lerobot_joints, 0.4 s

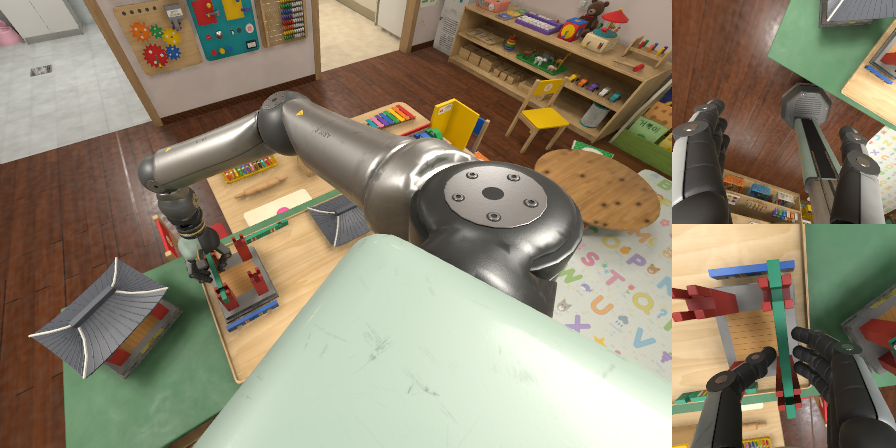R joints 78 25 -104 65 -68 7 67, 576 -172 135, -12 12 -99, 44 90 6, 18, tips 0 -18 145, 23 17 147, 0 18 146, -23 18 146. L joints -28 133 38 132 -64 27 -107, 405 270 442, 0 0 -100, 0 -100 0, 126, tips 0 76 145, 23 -74 147, 0 -74 147, -23 -74 147. Torso joints 875. Base. Head -55 53. Camera 98 -60 833, 34 -49 -80, -82 -57 0
{"right_j1.pos": 77.7, "right_j2.pos": 24.7, "right_j3.pos": -104.4, "right_j4.pos": 65.1, "right_j5.pos": -68.0, "right_j6.pos": 7.5, "right_j7.pos": 67.3, "right_grip.pos": 14, "right_thumb_x.pos": 0.0, "right_thumb_y.pos": -18.0, "right_thumb_z.pos": 144.7, "right_index_x.pos": 23.0, "right_index_y.pos": 17.4, "right_index_z.pos": 147.0, "right_middle_x.pos": 0.0, "right_middle_y.pos": 17.7, "right_middle_z.pos": 145.9, "right_ring_x.pos": -23.0, "right_ring_y.pos": 17.9, "right_ring_z.pos": 146.1, "left_j1.pos": -28.1, "left_j2.pos": 133.3, "left_j3.pos": 37.8, "left_j4.pos": 132.2, "left_j5.pos": -63.8, "left_j6.pos": 27.4, "left_j7.pos": -106.8, "left_grip.pos": 100, "left_thumb_x.pos": 0.0, "left_thumb_y.pos": 75.7, "left_thumb_z.pos": 144.9, "left_index_x.pos": 23.0, "left_index_y.pos": -74.1, "left_index_z.pos": 146.5, "left_middle_x.pos": 0.0, "left_middle_y.pos": -74.1, "left_middle_z.pos": 146.5, "left_ring_x.pos": -23.0, "left_ring_y.pos": -74.1, "left_ring_z.pos": 146.5, "t1.pos": 875.3, "forward.pos": 0.0, "left.pos": 0.0, "turn_left.pos": 0.0, "pan.pos": -55.0, "tilt.pos": 53.3}

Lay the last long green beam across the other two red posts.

{"right_j1.pos": 84.7, "right_j2.pos": 27.8, "right_j3.pos": -106.6, "right_j4.pos": 69.6, "right_j5.pos": -72.4, "right_j6.pos": 10.2, "right_j7.pos": 55.2, "right_grip.pos": 24, "right_thumb_x.pos": 0.0, "right_thumb_y.pos": -25.2, "right_thumb_z.pos": 144.2, "right_index_x.pos": 23.0, "right_index_y.pos": 22.9, "right_index_z.pos": 146.5, "right_middle_x.pos": 0.0, "right_middle_y.pos": 22.6, "right_middle_z.pos": 146.0, "right_ring_x.pos": -23.0, "right_ring_y.pos": 22.5, "right_ring_z.pos": 146.2, "left_j1.pos": -28.2, "left_j2.pos": 133.3, "left_j3.pos": 37.9, "left_j4.pos": 132.2, "left_j5.pos": -63.8, "left_j6.pos": 27.4, "left_j7.pos": -106.8, "left_grip.pos": 100, "left_thumb_x.pos": 0.0, "left_thumb_y.pos": 75.7, "left_thumb_z.pos": 144.9, "left_index_x.pos": 23.0, "left_index_y.pos": -74.1, "left_index_z.pos": 146.5, "left_middle_x.pos": 0.0, "left_middle_y.pos": -74.1, "left_middle_z.pos": 146.5, "left_ring_x.pos": -23.0, "left_ring_y.pos": -74.1, "left_ring_z.pos": 146.5, "t1.pos": 875.7, "forward.pos": 0.0, "left.pos": 0.0, "turn_left.pos": 0.0, "pan.pos": -55.0, "tilt.pos": 53.3}
